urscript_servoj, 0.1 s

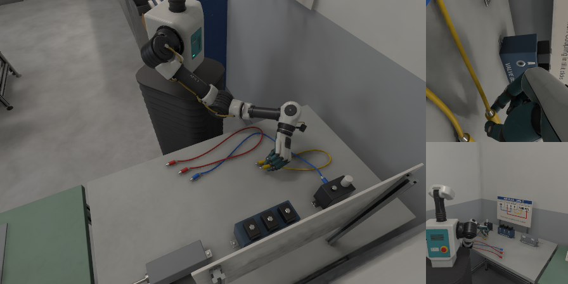R joints 42 -13 63 -66 -98 30, 538 -267 898, -44 -47 -77, 68 -73 6, 4, tips 14 32 124, 16 58 126, 6 44 73, -10 40 64, -21 39 58. Torso joints 317. Base. Camera 592 -789 1700, -30 53 -80, 89 46 -3
servoj([0.7246, -0.2264, 1.0965, -1.1517, -1.7173, 0.5239])
rq_move(244)
set_thumb([0.014, 0.032, 0.124])
set_index([0.016, 0.058, 0.126])
set_middle([0.006, 0.044, 0.073])
set_ring([-0.010, 0.040, 0.064])
set_little([-0.021, 0.039, 0.058])
set_torso([0.317])
set_base([0.000, 0.000, 0.0000])

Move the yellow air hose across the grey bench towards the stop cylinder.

servoj([0.7335, -0.2282, 1.1070, -1.1554, -1.7291, 0.5065])
rq_move(255)
set_thumb([0.015, 0.043, 0.121])
set_index([0.017, 0.049, 0.123])
set_middle([0.006, 0.044, 0.070])
set_ring([-0.010, 0.040, 0.061])
set_little([-0.020, 0.040, 0.055])
set_base([0.000, 0.000, 0.0003])
